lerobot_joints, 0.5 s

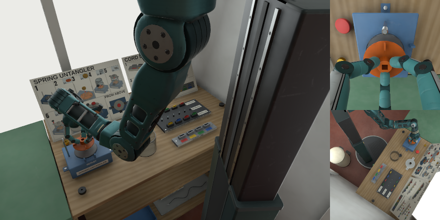R joints 32 16 92 -32 -84 -125, 414 -276 126, 2 1 -100, -1 100 1, 21, tips 0 -19 152, 16 9 152, -16 9 152. Torso joints 775. Base. Camera 107 386 759, -3 -80 -60, -100 4 0
{"j1.pos": 32.2, "j2.pos": 16.0, "j3.pos": 91.8, "j4.pos": -32.2, "j5.pos": -83.9, "j6.pos": -125.5, "grip.pos": 14, "thumb_x.pos": 0.0, "thumb_y.pos": -19.0, "thumb_z.pos": 152.2, "index_x.pos": 16.0, "index_y.pos": 9.2, "index_z.pos": 152.1, "middle_x.pos": -16.2, "middle_y.pos": 9.4, "middle_z.pos": 152.4, "t1.pos": 774.6, "forward.pos": 0.0, "left.pos": 0.0, "turn_left.pos": 0.0}

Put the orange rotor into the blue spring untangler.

{"j1.pos": 32.2, "j2.pos": 15.5, "j3.pos": 89.7, "j4.pos": -32.3, "j5.pos": -81.7, "j6.pos": -124.0, "grip.pos": 4, "thumb_x.pos": 0.0, "thumb_y.pos": -12.6, "thumb_z.pos": 149.6, "index_x.pos": 9.5, "index_y.pos": 4.2, "index_z.pos": 149.0, "middle_x.pos": -10.0, "middle_y.pos": 3.2, "middle_z.pos": 149.5, "t1.pos": 774.6, "forward.pos": -0.2, "left.pos": 0.0, "turn_left.pos": 0.0}
